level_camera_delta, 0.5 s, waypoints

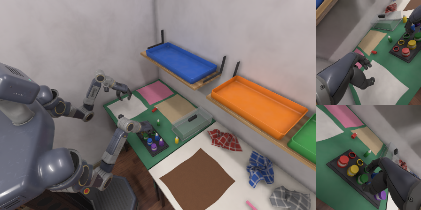R -132 842 613, 0 100 1, 71 -1 70, 42, tips 14 18 124, 23 75 126, 6 75 125, -10 40 66, -21 40 59. L -278 743 846, 0 100 -1, -97 0 -25, 33, tips 15 -22 124, 24 -70 125, 6 -70 125, -10 -40 66, -21 -39 60. Base. Camera 915, -4 69 72, 100 6 0

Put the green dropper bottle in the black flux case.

R510459515500495500500t500500500i500500500m500500500r500500500l500500500 L500500500500500500501i500500500m500500500l500500500 B500500500
